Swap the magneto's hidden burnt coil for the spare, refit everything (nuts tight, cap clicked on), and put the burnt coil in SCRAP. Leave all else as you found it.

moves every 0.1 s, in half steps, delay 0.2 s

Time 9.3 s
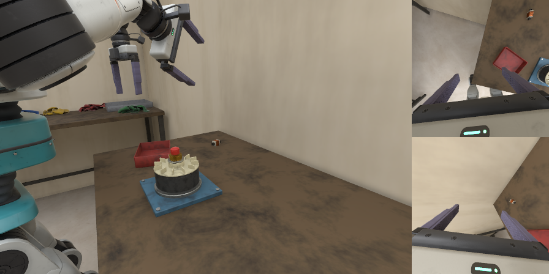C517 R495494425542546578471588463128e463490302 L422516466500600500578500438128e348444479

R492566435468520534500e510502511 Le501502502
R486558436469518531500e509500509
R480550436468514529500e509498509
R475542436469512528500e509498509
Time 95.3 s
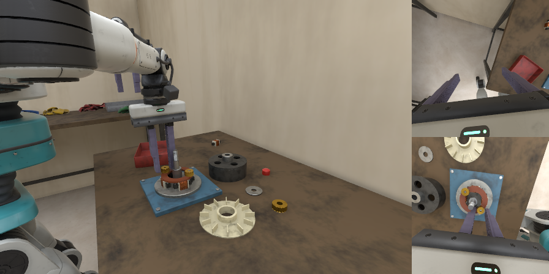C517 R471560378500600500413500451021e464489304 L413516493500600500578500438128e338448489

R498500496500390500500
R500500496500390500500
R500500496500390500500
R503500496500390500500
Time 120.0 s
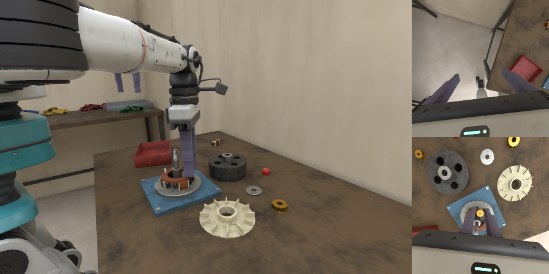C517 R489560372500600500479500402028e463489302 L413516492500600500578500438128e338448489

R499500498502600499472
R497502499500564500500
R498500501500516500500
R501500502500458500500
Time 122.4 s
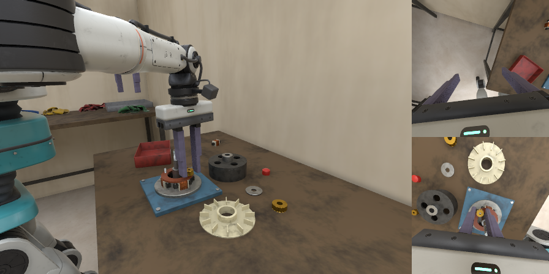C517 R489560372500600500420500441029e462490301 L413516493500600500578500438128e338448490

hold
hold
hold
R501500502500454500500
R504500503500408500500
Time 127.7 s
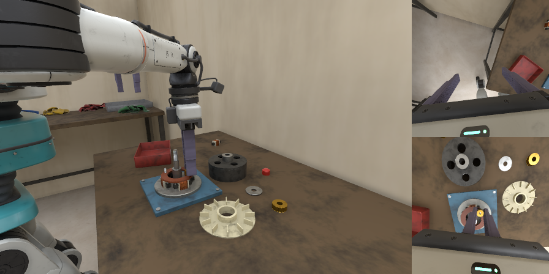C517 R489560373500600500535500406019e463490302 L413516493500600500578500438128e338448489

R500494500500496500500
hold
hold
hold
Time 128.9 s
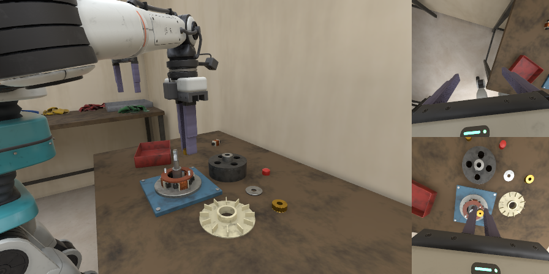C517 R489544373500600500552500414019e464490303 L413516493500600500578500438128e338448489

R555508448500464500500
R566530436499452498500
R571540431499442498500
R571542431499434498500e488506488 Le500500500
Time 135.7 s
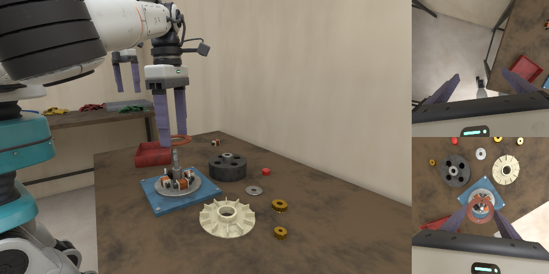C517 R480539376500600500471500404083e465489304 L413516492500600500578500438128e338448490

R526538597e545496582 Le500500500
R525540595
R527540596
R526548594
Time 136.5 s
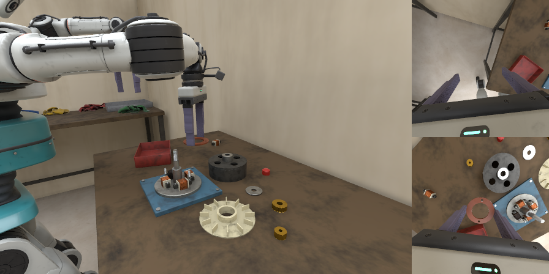C517 R491555417499600499471499404083e482490342 L413516493500600500578500438128e338448490

R506566513e500514509
R504548503
R500530500502500499515
R499516498
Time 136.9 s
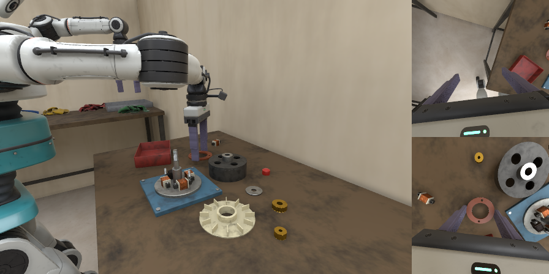C517 R493570423500600500471500404083e483495349 L413516492500600500578500438128e338448490

hold
hold
hold
hold
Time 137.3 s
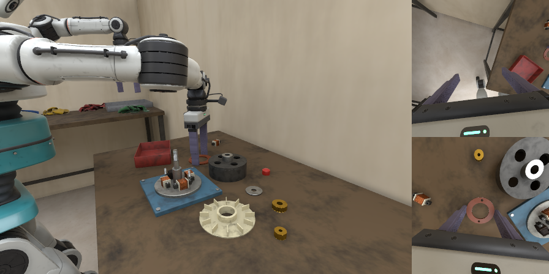C517 R493573423500600500471500404091e483496349 L413516492500600500578500438128e338448490

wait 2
R500478500
R499456498500498500500
R494434487500490500500
R488422475500478500460
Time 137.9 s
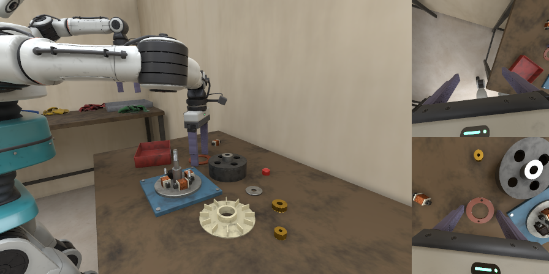C517 R493571423500600500471500404098e483495349 L413516493500600500578500438128e338448490

R484432463500454500460
R481452456498430501460
R480466454498418501461
R481472456498416501500
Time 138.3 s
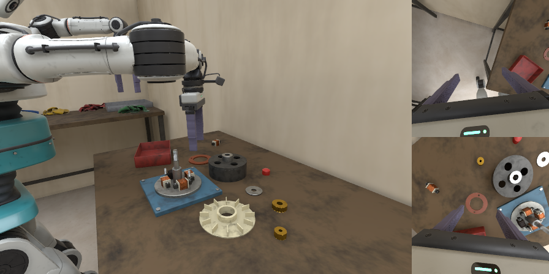C517 R490556418500600501490501401094e482491343 L413516492500600500578500438128e338448490

R480476459498418501500e490488462 Le500500500
R480476461500418500500
R483476461500416500500
R483478461498416501500
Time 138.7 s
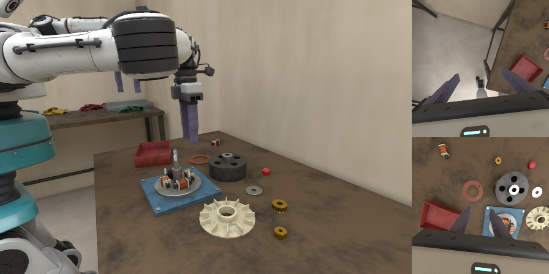C517 R486549408500600500550500413055e480489333 L413516492500600500578500438128e338448490

R481478462498416501500
R480478461498416501500
R481474458500418500500
R481474456500418500500
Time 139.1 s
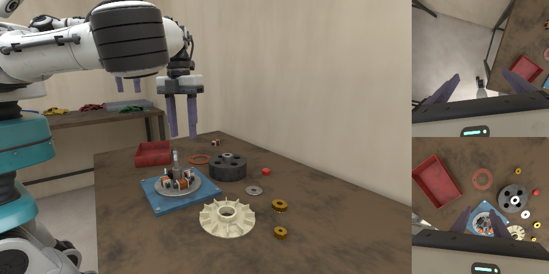C517 R482544400500600500592500460055e478488325 L413516493500600500578500438128e338448490

R479476453498416501500
R478486451498420501500
R483524461500446500500
R488566477500474500500
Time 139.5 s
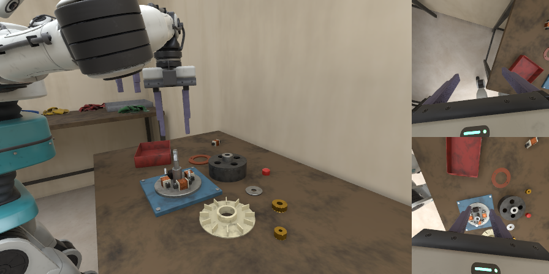C517 R478539390500600500597500523055e474488317 L413516492500600500578500438128e338448490

R494588487
R498588496
R500576500
R500562500
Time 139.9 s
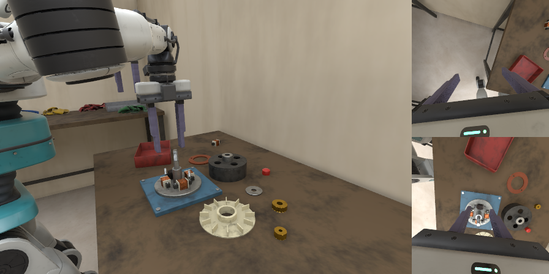C517 R475550384500600500588500547055e469489309 L413516492500600500578500438128e338448490

R500544500
R500528500500500500460
R500514500500500500460
R500504500500500500460
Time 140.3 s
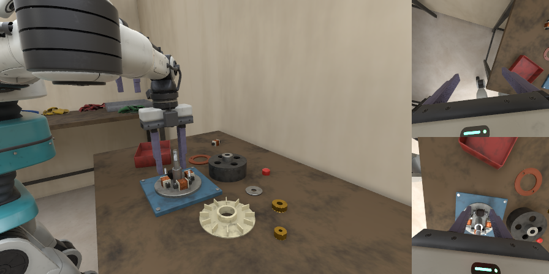C517 R475564384500600500588500547055e469490309 L413516492500600500578500438128e338448490

hold
R500500500500500500490
R500500500500500500490
R500500500500500500490
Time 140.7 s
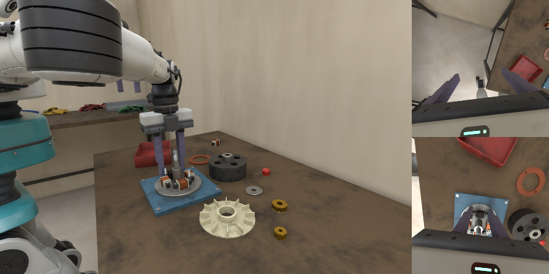C517 R475566384500600500588500547045e469490310 L413516492500600500578500438128e338448490

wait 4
R500480500
R500460500
R500450500
R500446500
R500444500
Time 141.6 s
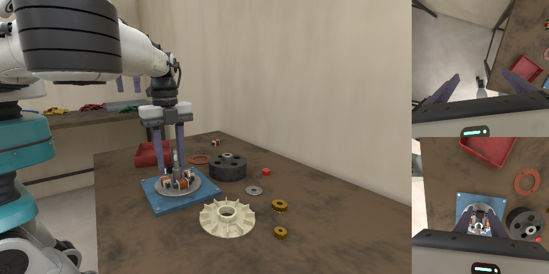C517 R475560384500600500588500547045e469490309 L413516492500600500578500438128e338448490

R500446500500500500500
R500446500
R501444502
R501442506
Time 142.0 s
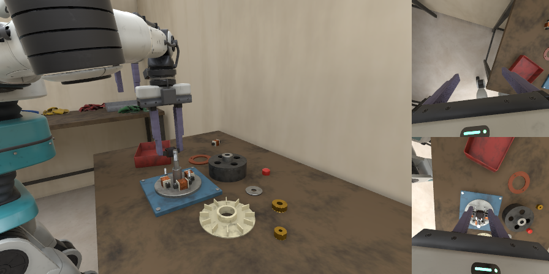C517 R475548384500600500588500547045e469489309 L413516492500600500578500438128e338448490

R501444515
R503470547e530490552 Le498500501
R507502581
R508522597
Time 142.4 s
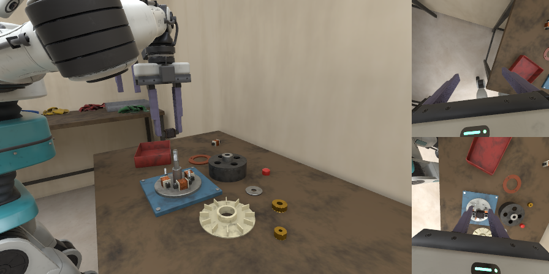C517 R475536387500600500588500547045e471488313 L413516492500600500578500438128e338448490

R506534598
R509536598
R509538598
R507538599e514506587
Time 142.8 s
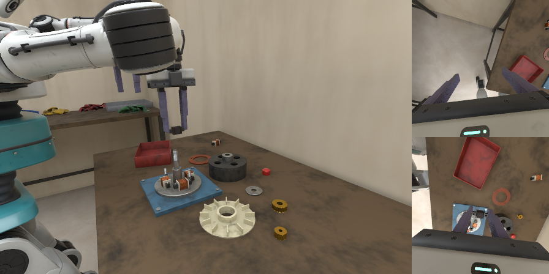C517 R477541407499600499588501547045e480487332 L413516493500600500578500438128e338448490

R507538599e509506589
R509536598e502508590
R509538598e496512591
R507538599e489514595
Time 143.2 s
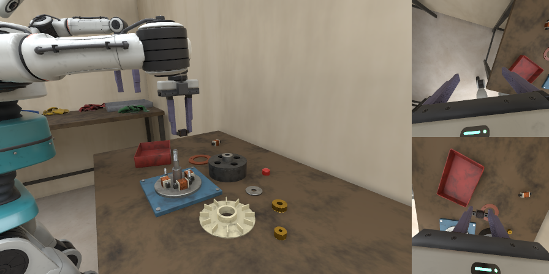C517 R478548426499600499588501547045e483489352 L413516493500600500578500438128e338448490

R509538598e484514588
R508540592
R508546579
R503550552
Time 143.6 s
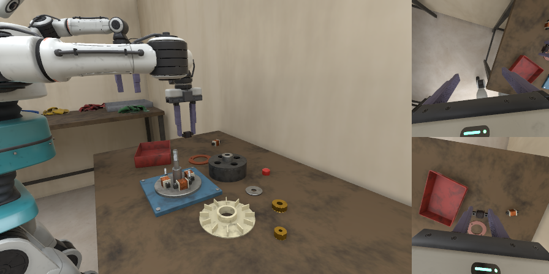C517 R480557450499600499588501547045e481491373 L413516493500600500578500438128e338448490

R502554526
R504546507
R501532502502500499510
R502516499
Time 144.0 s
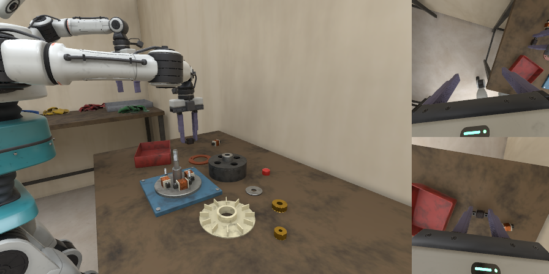C517 R480567460500600499588500547045e477496385 L413516493500600500578500438128e338449490

hold
hold
R500500500
hold
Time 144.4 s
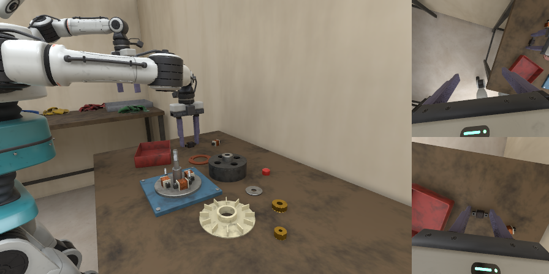C517 R481571460500600500588500547055e477498385 L413516492500600500578500438128e338449490

hold
R500478500
R504458500
R528450502500492500500
R553456503500484500500
R573476504500476500500
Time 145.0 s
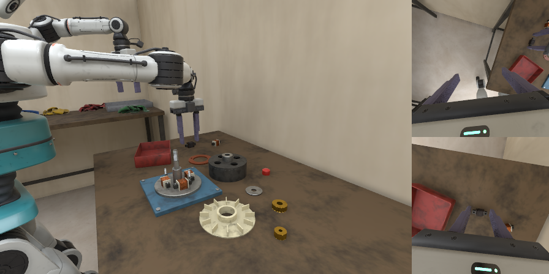C517 R481567460500600500588500547055e477496385 L413516493500600500578500438128e338449490

R585494505500470500500
R579502506500472500500
R564502504500480500500
R546502504501488497500
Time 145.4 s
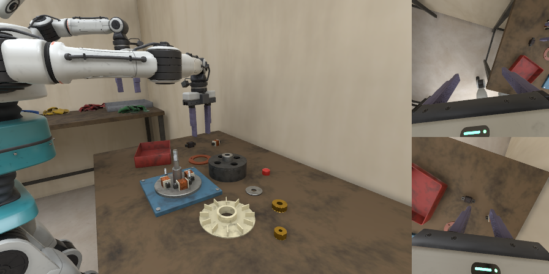C517 R496561461500600500579500562055e475494389 L413516492500600500578500438128e338449490

R530502503501492497500
R514502502
R505500502
hold
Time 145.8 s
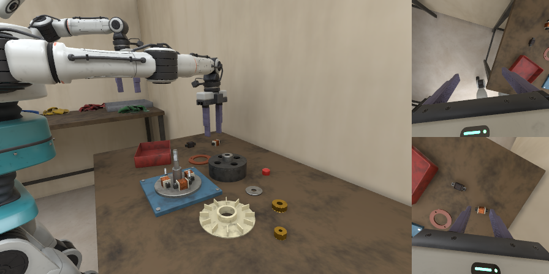C517 R506561461499600500571500570055e472493395 L413516492500600500578500438128e338449490

hold
hold
R501514502500498500500
R500528504500496500500
R497536504
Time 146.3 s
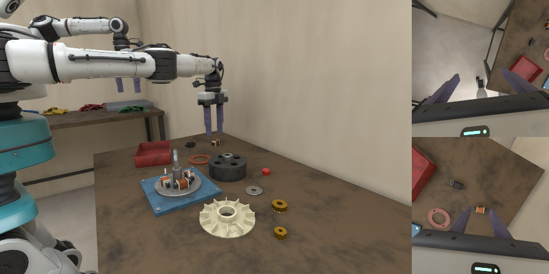C517 R507561462500600500571500570055e472493395 L413516492500600500578500438128e338449490

R499536503e496510504
R501530502
R500520500
R499510498
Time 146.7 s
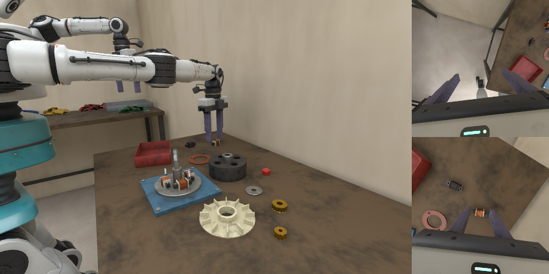C517 R507568462500600500570500572055e471496397 L413516492500600500578500438128e338449490

hold
R502500499
R502500499500500500460
R500500500500500500460
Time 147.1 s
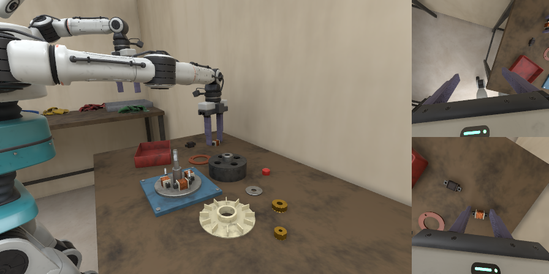C517 R507571462500600500570500572055e471497397 L413516492500600500578500438128e338449490

R498500501500500500460
R500500500
R500500500500500500460
R500500500500500500490
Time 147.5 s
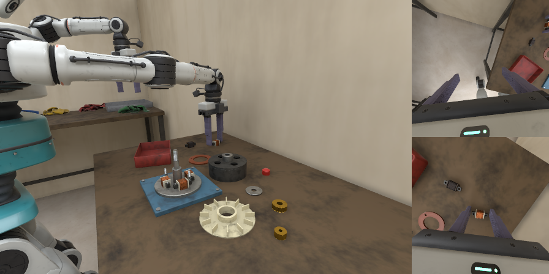C517 R507571462500600500570500572055e471497397 L413516493500600500578500438128e338449490

R500500500500500500490
R500500500500500500490
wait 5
R500480500
R497458495
R490442471500502500500
R478440446500504500500
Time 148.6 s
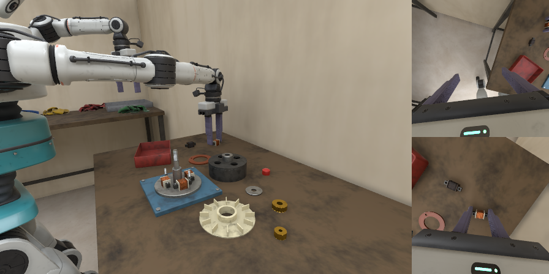C517 R507571462500600500570500572045e471497396 L413516493500600500578500438128e338449490

R469450424501506502500
R463464411499508503500e537482390
R460470406499510503500
R460470406497512504500
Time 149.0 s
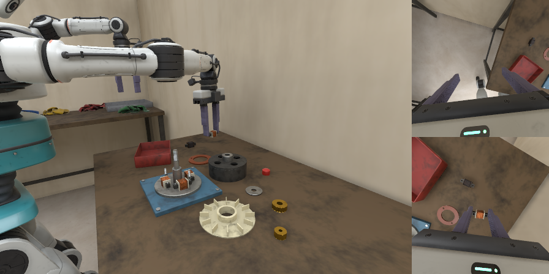C517 R503558452501600501572499570045e479492380 L413516492500600500578500438128e338449490

R460470406497512504500
R460470406498512501500
R462470405498512501500
R462470405499514503500
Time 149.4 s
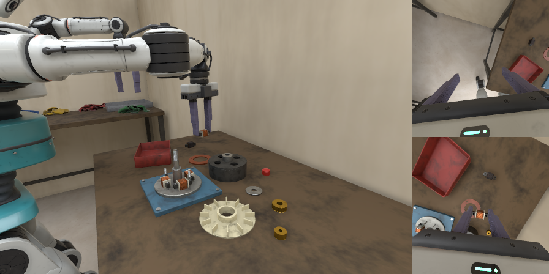C517 R494551432501600501577499563045e483490357 L413516493500600500578500438128e338448490

R461472408499514503500
R461472408499512503500
R461470408497510504500
R461472408496510502500
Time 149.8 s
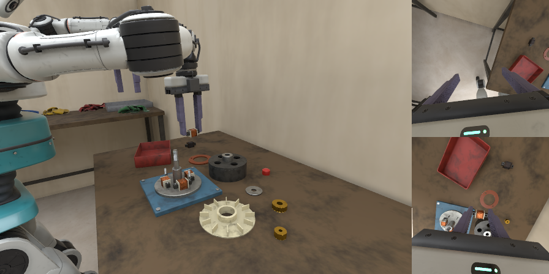C517 R486544411501600501583499555045e481489336 L413516492500600500578500438128e338448490

R461478408498510501500
R465492415499508503500
R477532444
R492570479
